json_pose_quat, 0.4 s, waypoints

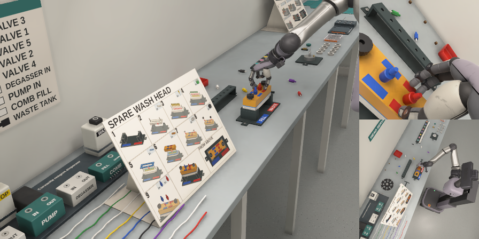R 479 -135 99, 1 2 -100, 100 1 1, 27, tips 12 19 104, 21 59 105, 4 58 105, -8 35 51. Base. Camera -45 1241 711, 49 -75 -45, -85 -52 -5
{"arm": {"position": [0.479, -0.135, 0.099], "rotation": [0.004, -0.704, -0.710, -0.013], "gripper": 0.027, "thumb": [0.012, 0.019, 0.104], "index": [0.021, 0.059, 0.105], "middle": [0.004, 0.058, 0.105], "ring": [-0.008, 0.035, 0.051]}, "base": [0.000, 0.000, 0.000]}

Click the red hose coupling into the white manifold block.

{"arm": {"position": [0.478, -0.134, 0.104], "thumb": [0.013, 0.020, 0.105], "index": [0.020, 0.059, 0.105], "middle": [0.005, 0.059, 0.105], "ring": [-0.008, 0.034, 0.054]}}
